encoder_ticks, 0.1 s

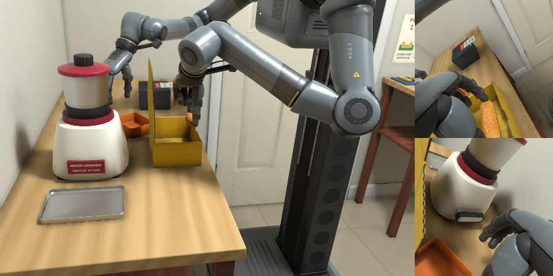R joints 29 44 -46 111 44 -59 14, 551 -78 110, -1 0 -100, 72 69 0, 60, tips 17 9 124, 27 85 125, 6 85 125, -16 85 121. L joints -6 33 -22 137 55 -87 -38, 360 104 116, -1 0 -100, -12 99 0, 45, tips 17 -4 123, 27 -89 125, 6 -44 68, -13 -41 61. Torso joints 701. Base. Camera 518 987 462, -21 -88 -42, -98 20 5
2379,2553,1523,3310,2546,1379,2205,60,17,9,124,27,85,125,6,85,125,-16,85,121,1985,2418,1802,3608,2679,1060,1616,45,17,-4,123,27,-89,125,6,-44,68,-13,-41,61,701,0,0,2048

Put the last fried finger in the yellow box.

2378,2554,1523,3311,2546,1379,2205,60,17,9,124,27,85,125,6,84,125,-16,85,121,1978,2415,1780,3558,2659,1104,1581,31,17,-9,124,27,-84,126,6,-44,68,-13,-41,61,701,0,0,2048
